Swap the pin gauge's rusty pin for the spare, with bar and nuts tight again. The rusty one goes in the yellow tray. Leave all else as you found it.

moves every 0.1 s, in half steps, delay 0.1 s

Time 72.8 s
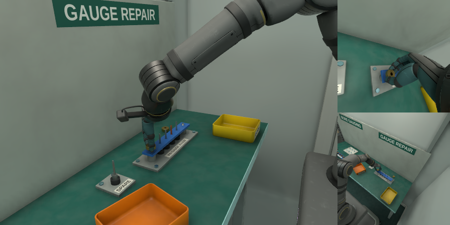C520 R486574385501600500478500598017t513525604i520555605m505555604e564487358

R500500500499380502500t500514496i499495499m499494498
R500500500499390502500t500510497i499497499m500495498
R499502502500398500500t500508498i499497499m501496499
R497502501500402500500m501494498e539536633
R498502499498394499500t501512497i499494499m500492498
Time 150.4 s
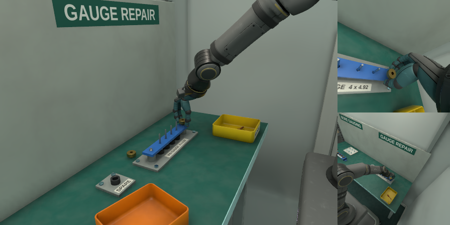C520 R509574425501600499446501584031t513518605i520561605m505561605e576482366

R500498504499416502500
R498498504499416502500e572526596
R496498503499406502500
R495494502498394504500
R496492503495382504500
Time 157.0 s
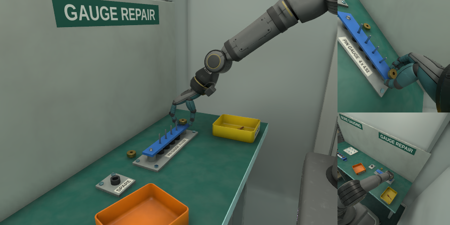C520 R509574425502600501403502524030t513518604i520561605m505560605e592486386

R497490505496372503500
R500496504498370504500
R501500503499370502500
R501502503497368501500
R502502501498368499500
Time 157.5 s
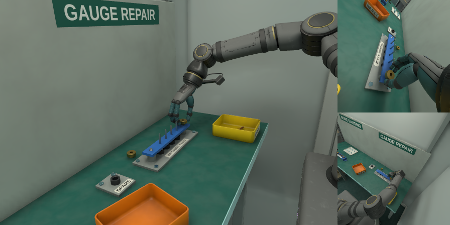C520 R509573425500600501419501442030t513518604i520560605m505560605e596510408

R500502500498368499500
R501500498498388499500
R499498497499430497500
R501498498501470498500
R501498498
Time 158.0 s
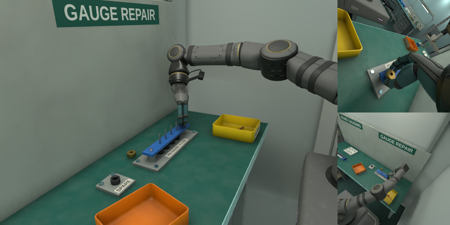C520 R509573426500600499493499400030t513518604i520560605m505560605e572526407

hold
hold
hold
Rt500505500i500495500m500495500
R500500500500502500500
Rt500505500i500495500m500495500
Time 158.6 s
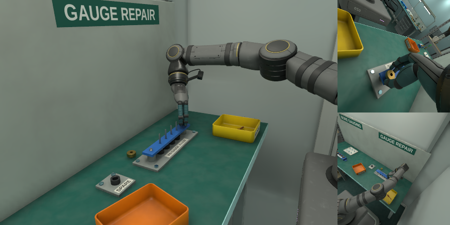C520 R509573425500600500496500400026t513520604i520558605m505558605e571526407

R500500500500510500500t500505499i500499499m500498499
R499498502500546500500t502519494i499493498m500493497
R500498500500588500500t504532486i498485495m499486493e601458528
R500498500500618500500t505538480i497481493m499483491
R501498498499630502500t505535481
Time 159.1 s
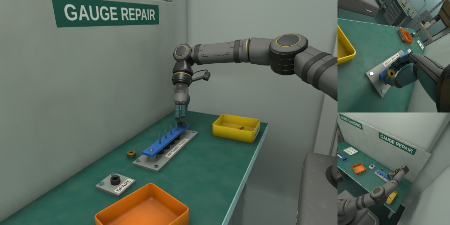C520 R509573426500600500464501407018t513525604i520555605m505555604e578522409

R499496497499632502500t505535482i497480492m500483492
R499498497499632502500t504532485i498482494m500485494
R499498497499632502500t502527488i499485495m500488495
R499500497500630500500t501522492i500489497m500491497
R499502497500626500500t501515495i500492498m500494498
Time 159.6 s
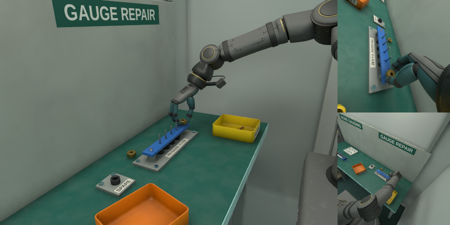C520 R509573426501600500402501480017t513524604i520555605m505554604e600503403

R499502497500620500500t501510498i499495499m500496499
R500500500502610501500t502507498i499497499m500497499e418426372
R500498500502598501500t502504499i499498499m500498499
R500498500502590501500i499497499m500496499e428474404
R498498499500592500500t502509498i499493499m500494499
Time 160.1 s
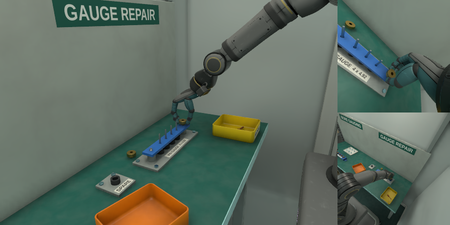C520 R509574425501600499420501560020t512524604i520556605m505556605e587483378

R497498501503600499500t503518494i498488497m500489496
R496498503503610499500t505529488i497482494m499484493
R498498504504620497500t504527489i497484494
R499498502504626497500t504524491i498486495m500487495
R499498502504630497500t503522492i499489497m501491497
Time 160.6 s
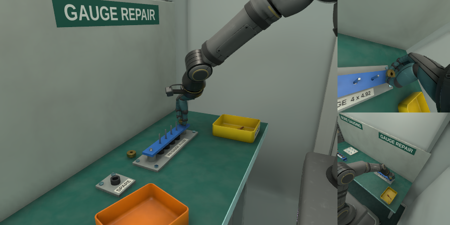C520 R509574425499600498489502599017t513524604i520555605m504553604e573483366

R500498500503632499500t502519493i499491497m501493497
R499498502501632498500t501514495i499494498m500495498
R500498500501614498500t500510497i499496499m500497499
R498498499501572498500t501508498i499497499m500499499
Rm500498499
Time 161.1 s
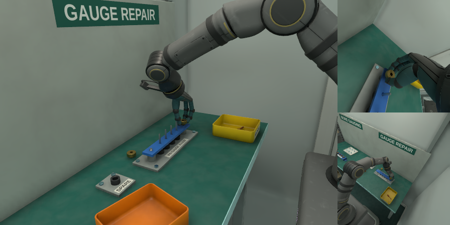C520 R509573425500600500574500567019t512523604i521555605m505554605e556496369

R500498500500508500500t502510498i499495499m500496499
Rt502515496i498492498m500493498
Rt503518494i498490497m500491497
Rt502511497i499494498m500495498
Rt500502500i500499500m500499500
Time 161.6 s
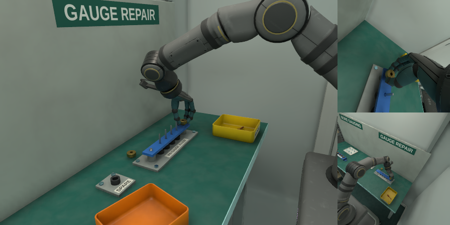C520 R509573425500600500579500562019t512524604i520555605m506555605e553499370

R500498500500482500500t500499500i500501500m500501500
R501498503500442500500t500498500i500502500m500502500
R499500502500402500500t500498500i500503500m500503500
R500500500500378500500t500497500i500503500m500503500
R501500498500370500500t500497500i500503500m500503500
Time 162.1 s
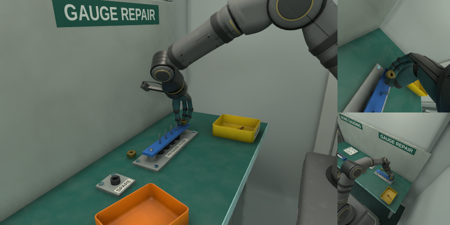C520 R509573426500600500550500586025t513520605i520558605m506557605e558494367

R503498499500368500500
R501498498500372500500m500502500
R501500498500380500500
R500500500497388501500
R499500502497400501500
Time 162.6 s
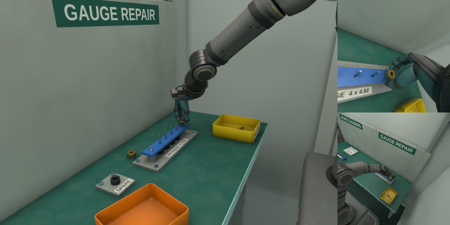C520 R509574425501600500458501591030t513518604i520560605m506561605e574483365

R500498504499410502500
R498498504501418503500
R498500504499414502500e576530601
R496498503498404504500
R496494503496390503500
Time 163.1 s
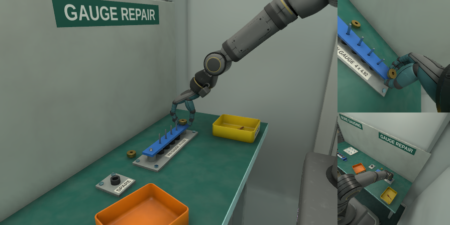C520 R509575425502600501410502543030t513518604i520560605m506561605e588484379

R495488504495380504500
R497490505496374503500
R500494504496370503500
R501500503497368501500
R502502501497368501500
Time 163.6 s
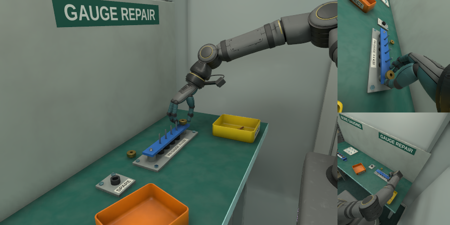C520 R509573425501600501412501453030t513518604i520560605m506561605e599505405

R502502501499368502500
R500502500500368500500
R501500498498382499500
R499500497499422497500
hold
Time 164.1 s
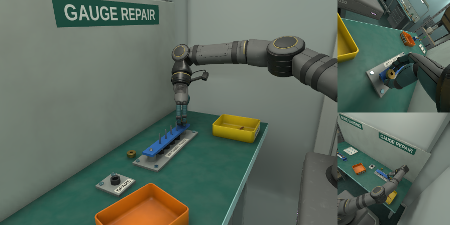C520 R509573426499600500480500402030t513518604i520560605m506561605e576524409

hold
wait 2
R500498500
Rt500502500i500499500m500498500
Rt500506500i500495500m500494500
hold
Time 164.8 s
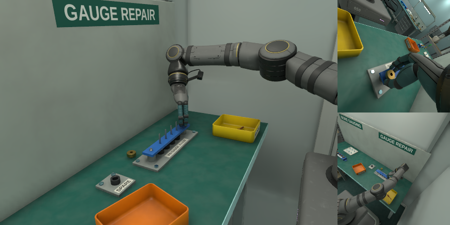C520 R509573425500600500496500400030t513518604i520560605m506561605e571526407

R500500500500502500500t500502500i499499500m500499500
R500500500500504500500t501514496i499494498m499494497
R500500500500534500500t503527489i498488496m499488494
R500498500500576500500t504536482i498483494m499483492
R500498500500612500500t504536481i498483493m499483492e625444525
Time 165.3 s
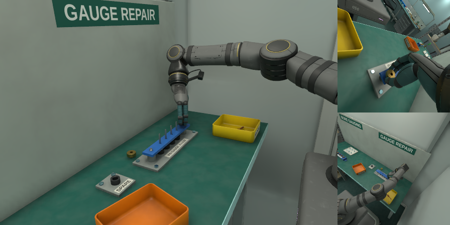C520 R509574426500600500494500400020t513523604i520555605m505556605e572525408

R499498497499626502500t504535482i497481493m499482492
R499496497499630502500t504533484i497482494m500484493
R499496497499632502500t504529487i497485495m502487495
R499498497500632500500t503523491i498489497m503492497
R499500497500632500500t502517495i498493498m501494498
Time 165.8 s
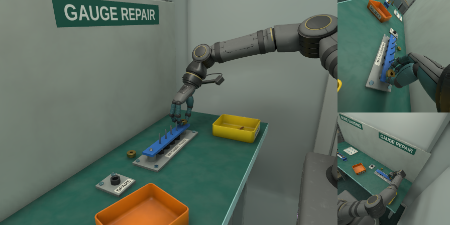C520 R509573426501600500416501446016t512525604i521554605m504553604e597509408

R499502497500626500500t502512497i498495499m500496499
R499502497500622500500t502508498i498497499m500497499
R500502500502612501500t503505498i498498499m501498499e419416370
R500500500502602501500t503504499i499499499m501499499e415442377
R498498499502594501500i499497499m501497499e424468395
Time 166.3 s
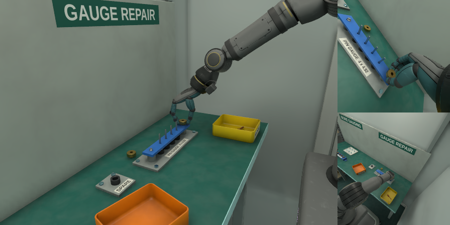C520 R509574425501600499407502538019t511524604i520555605m505556605e591486385

R498498499502592501500t503512497i499493498m500494498
R497496501502598501500t504523492i498487496m499488496
R497496501503606499500t506534483i497480493m499482492
R496496503504616497500t505532484
R496496503504624497500t505531485i497482493m500484493
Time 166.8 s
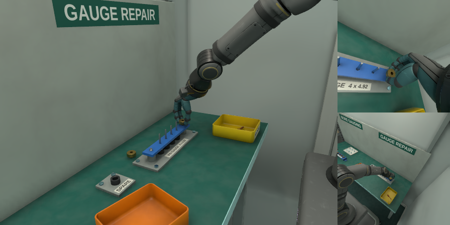C520 R509574425499600498457502590017t513526604i520556605m505555605e577482367

R498496504504630497500t504527488i497485495m500487495
R499498502504632497500t504522491i498489496m499491496
R499498502502632496500t503516495i498492498m499494498
R500498500501624498500t503512497i499495499m500497499
R500498500501586498500t502509498i499496499m500498500
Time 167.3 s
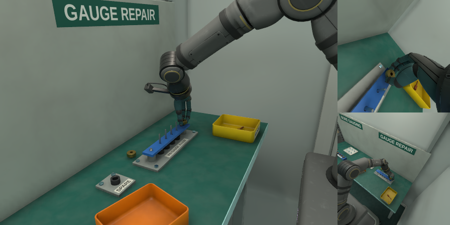C520 R509574425499600500550501586018t513524604i520554605m505554604e560492367

R500498500501544498500t502507498i499497499m501499500
R500498500t502505499i499498499m501500500
Rt502504499i499498499
Rt502508498i499497499m500498499
Rt501508498
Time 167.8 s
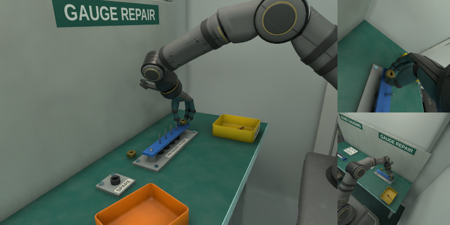C520 R509574425500600500579500561020t513523604i520556605m506555605e553499370

Rt500503500i500499500m500499500
R499498502500490500500t500499500i500501500m500501500
R501498503500454500500t500498500m500502500
R501498503500412500500t500498500i500502500m500502500
R500498500500382500500t500497500i500503500m500503500
R501498498500372500500t500497500m500503500
R501500498500368500500
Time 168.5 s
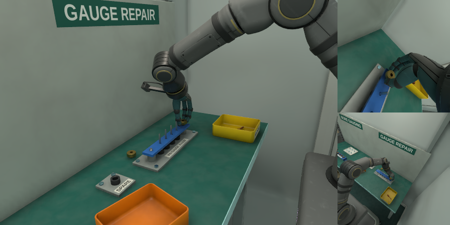C520 R509574426500600500547500588026t513520605i520558605m506558605e560492366

R501500498500370500500i500501500m500502500
R501500498500376500500
R501500498497386501500i500501500
R500500500499396502500
R498500504499406502500
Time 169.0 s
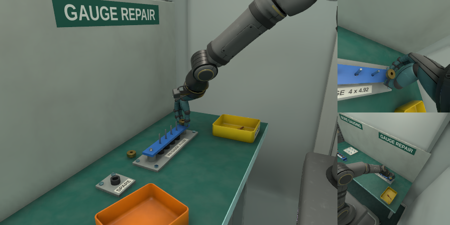C520 R509574425501600499454501589030t512518605i520560605m506561605e576482366

R498498504501414503500
R498498504499414502500e570524595
R496496503499404502500
R496494503496394503500
R495490504495382504500
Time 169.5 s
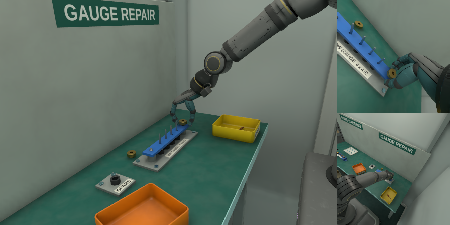C520 R509575425502600501408502538030t512518605i520560605m506561605e590485383

R497490505495374504500
R500494504496370503500
R501498503497370501500
R501500503497368501500
R500502500499368502500
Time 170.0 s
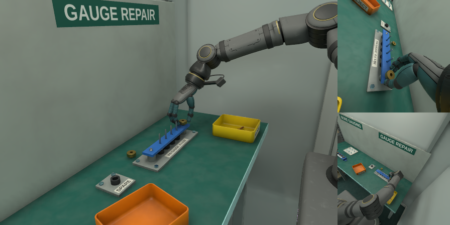C520 R509573425501600501415501448031t512518605i520561605m506561605e597507406

R500502500500368500500
R501502498500376500500
R501500498499414497500
R499498497499456497500
R501498498
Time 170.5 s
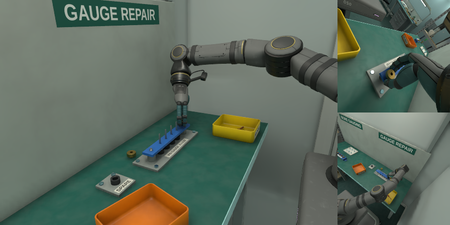C520 R509574426499600500490500400031t512518605i520561605m506561605e573524408

hold
hold
Rt500503500i500498500m500497500
R500498500500502500500t500506500i500496500m500494500
hold
R500498500500510500500t500504500i500496500
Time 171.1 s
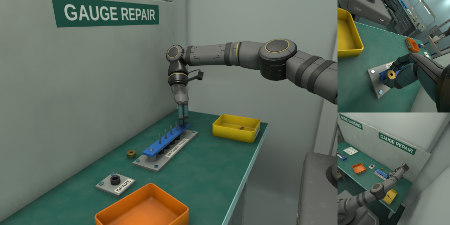C520 R509574425500600500496500400028t513519605i520560605m506560605e571525407

R500500500500546500500t501512497i500496499m499495498
R500500500500588500500t503525491i499490497m499489495
R500498500500618500500t503529488i498488496m499487494
R501498498499630502500e626422500
R501498498499632502500t504530487i498485495m499485493
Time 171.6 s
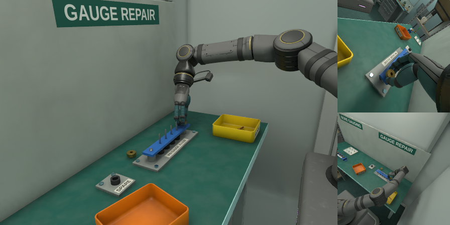C520 R509574426500600501464501407019t512524604i520556605m505555605e584518410

R499498497499632502500
R499498497499632502500t504526489i499487496m500487495
R499498497500632500500t504522492i499491497m501491496
R499500497500626500500t504516495i499494498m501494498
R499502497500620500500t504511497i499496499m500496499
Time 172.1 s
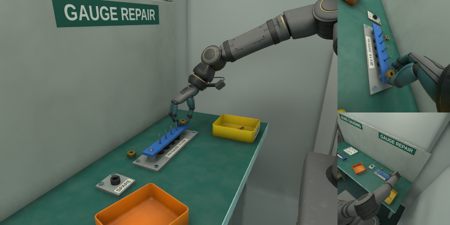C520 R509574426501600500401501489017t510524604i520555605m505554605e599497399

R501500498502608501500t505508498i499498500m500497499e420430372
R499498497502596501500t505506499i499498500
R498498499502588501500t504508498i499496499m500495498e430476400
R496496498502588501500t503514496i498492497m500492497
R498496499502594501500t504521493i498489497m500489496
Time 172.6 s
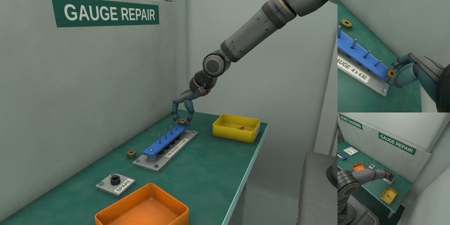C520 R509574425501600499424501564020t512524604i520556605m505556605e583482374

R497496501503602499500t504524491i498487496m500487495
R497496501503614499500t505527489i498484495m500485494
R495496502504624497500t505526489i498485495m499486495
R496496500504630497500t505524491i498487496m499489496
R496496500504630497500t504520493i498491497m499492497
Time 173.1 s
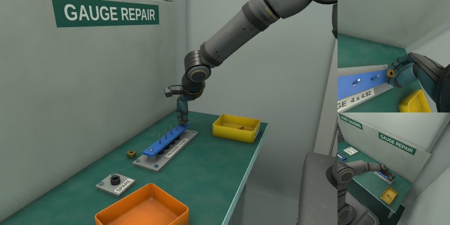C520 R510574425500600498483502599017t512525604i520555605m506554604e569485364

R497496501503632499500t504515495i498494498m500495498e418568523
R497498501501624498500t504511497i499496499m500497499
R497498501501588498500t504508498i499497499m501498499
Rt504507499i500498500m501499500
Rt503506499
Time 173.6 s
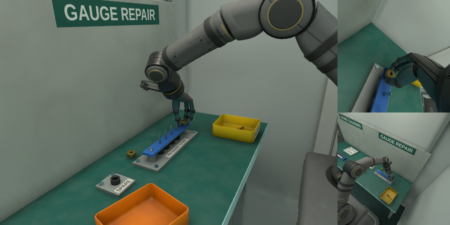C520 R509574425500600500571501570019t512523604i520555605m505554605e553498368

Rt503510498i499495499m500496499
hold
Rt502507498i499497499m500497499
Rt501502500i500499500m500499500
R499498502500492500500t500499500i500501500m500501500
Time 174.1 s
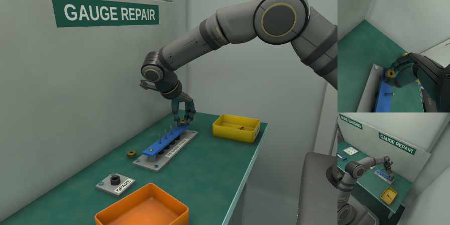C520 R509574425500600500579500561020t512523605i520556605m505555605e552499368

R499498502500454500500t500499500i500502500m500502500
R499498502500412500500t500498500i500503500m500503500
R500498500500382500500t501498500i500503500m500503500
R501498498500370500500t501496500i500504500m500504500
R501498498500368500500t500497500i500502500
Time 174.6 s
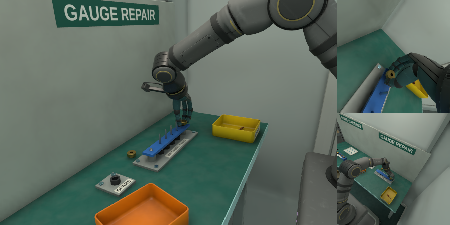C520 R509574426500600500547500588026t512520605i520559605m505558606e559492365

R501500498500370500500
R501500498500378500500
R499500497497386501500t500501500
R500500500499396502500
R498498504499406502500
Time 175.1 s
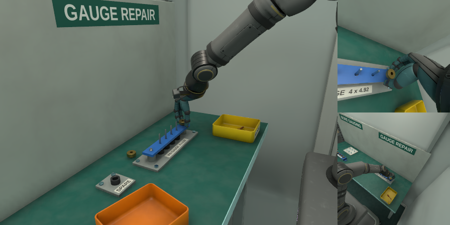C520 R509574425501600499455501589031t512517605i520561605m505561606e575482365

R499498506501414503500
R497498505499414502500e570524595
R496498503499404502500
R495494502496392503500
R496492503495382504500
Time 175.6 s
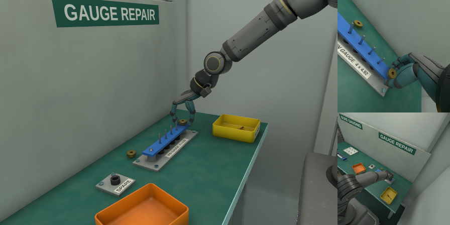C520 R509575425503600501408502539030t513518605i520561605m505561606e589485382

R498492504495374504500
R500494504496370503500
R500496504496368503500
R501500503497368501500
R500502500499368502500
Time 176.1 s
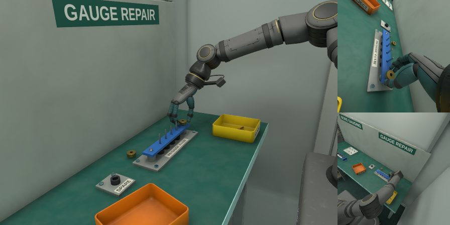C520 R509573425501600501410501457030t513518605i520561605m505561606e596507406

R501502498500368500500
R501500498501376498500
R501500498499414497500
R501500498499456497500
hold
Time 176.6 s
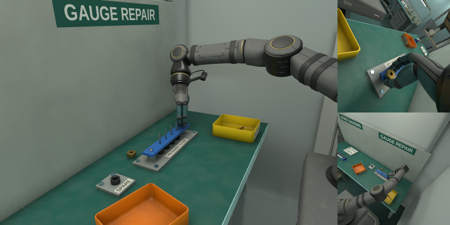C520 R509574426499600500490500400030t513518605i520561605m505561606e573524407

hold
hold
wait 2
Rt500506500i500495500m500494500
R500498500500502500500
Ri500495500
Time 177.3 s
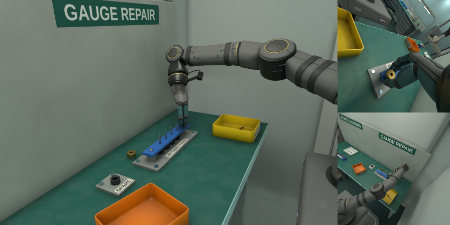C520 R509574426500600500496500400028t513519605i520560605m505560606e570525406

R500498500500510500500t501511497i500495499m500495498
R500500500500546500500t502521493i499491497m499491496
R500500500502588501500
R501498498500618500500t501514495i499495498m500495497
R501498498499630502500t501509497i499496499m500496498
